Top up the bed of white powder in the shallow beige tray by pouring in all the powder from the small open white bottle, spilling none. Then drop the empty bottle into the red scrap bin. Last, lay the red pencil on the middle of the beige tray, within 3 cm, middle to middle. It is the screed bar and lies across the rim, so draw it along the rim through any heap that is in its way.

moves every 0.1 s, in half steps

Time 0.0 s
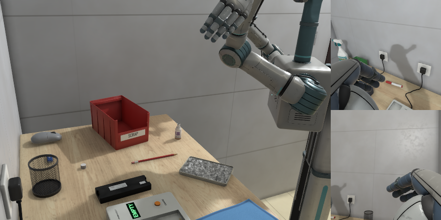C522 R565547583480555419422441479093t515490622i521603619m504605623r487605619l472601598e651584671 L528526447444582511523503597093t515510622i521397619m504395623r487394619l472398598e564554522

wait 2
Li501500500r500508502l500502501
Li502500500m501500500r500536501l501519507
Lm502500500r501558485l504543503
Li502500500m502500500r503562465l509561482
Lr504540461l509550468
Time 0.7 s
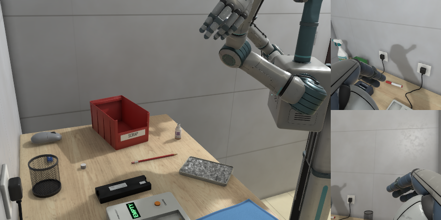C522 R565547583480555419422441479093t515490622i521603619m504605623r487605619l472601598e651584671 L528526447444582511523503597093t515510622i523397619m506395623r488451608l475440603e564554522

Lr503518471l507527470
Lr501503489l503508483
Lr500501495
hold
L498502499501502503500r500501497l501500498
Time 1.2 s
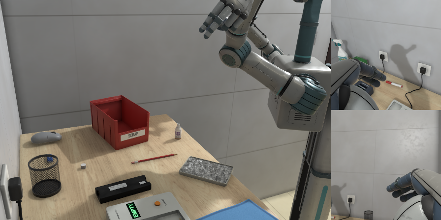C522 R565547583480555419422441479093t515490622i521603619m504605623r487605619l472601598e651584671 L528526447444582511523503597093t515510622i524397619m506395623r491468580l481467572e564554522

L497506497504506506500
L495508496508510509500
L496510494511512512500
L496512494513516517500
L494514494516518522500
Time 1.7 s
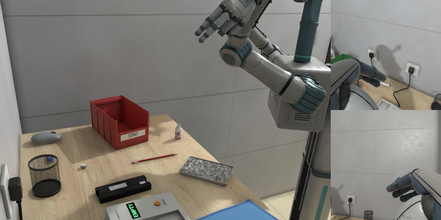C522 R565547583480555419422441479093t515490622i521603619m504605623r487605619l472601598e651584671 L527528447438575523533498594093t515510622i524397619m506395623r491468579l482467570e564552521

L494516492516520527500
L495516490519522532500
L497514490519524536500
L499514489520524541500
L503514486519522544500
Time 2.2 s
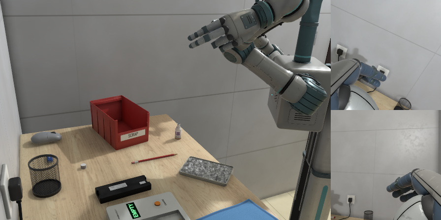C522 R565547583480555419422441479093t515490622i521603619m504605623r487605619l472601598e651584671 L525531445426548547552497585093t515510622i524397619m506395623r491468579l482467570e565549519

L504516482518520551500
L505518480518518553500
L505524479518514553500e502486482
L505528480517510550500e504486482
L504532482517508550500e503486480
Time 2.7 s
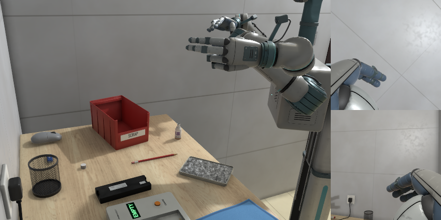C522 R565547583480555419422441479093t515490622i521603619m504605623r487605619l472601598e651584671 L526535441422501563563513577093t515510622i524397619m506395623r491468579l482467570e566546514

L502538482517504548500e503488478
L500542483518500546500e503488480
L501546484518494546500e503488480
L504550489520490545500e503488480
L503554492524488542500e503490480
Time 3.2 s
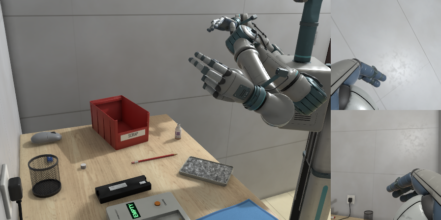C522 R565547583480555419422441479093t515490622i521603619m504605623r487605619l472601598e651584671 L527545436431457558551527582093t515510622i524397619m506395623r491468579l482467570e567543508

L498556499524486540500e505490479
L492558506526484536500e505490479
L485558514527482533500e505490480
L477556524528482529500e505490480
L472558533529482525500e505492480
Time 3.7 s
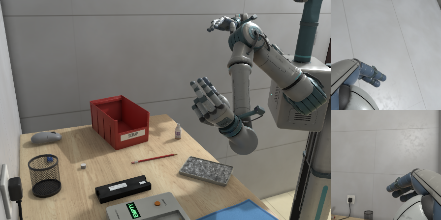C522 R565547583480555419422441479093t515490622i521603619m504605623r487605619l472601598e651584671 L525559438443424533528519594093t515510622i524397619m506395623r491468579l482467570e568540502

L469556542528478518500e505492485
L467554552528470510500e506492489
L468554561528464499500e507490492
L472554569526462486500e508492494
L473554578526460475500e510490497
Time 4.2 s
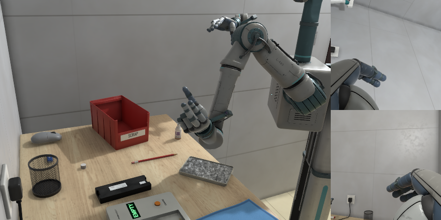C522 R565547583480555419422441479093t515490622i521603619m504605623r487605619l472601598e651584671 L517574451443418495498495600093t515510622i524397619m506395623r491468579l482467570e570537500

L475550585523462464500e510490501
L480548588523466453500e511488504
L487548593523470446500e510488501
L493542595521478444500
L498538597521486444500
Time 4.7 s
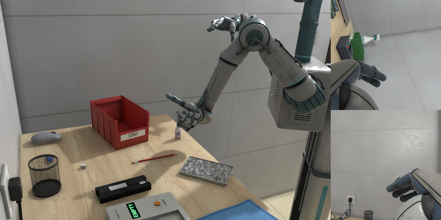C522 R565547583480555419422441479093t515490622i521603619m504605623r487605619l472601598e651584671 L512589474422454459462483591093t515510622i524397619m506395623r491468579l482467570e572534500

L504534599520492443500
L511530597518498443500
L518524595516504442500
L523520593515508444500
L526516589514510448500
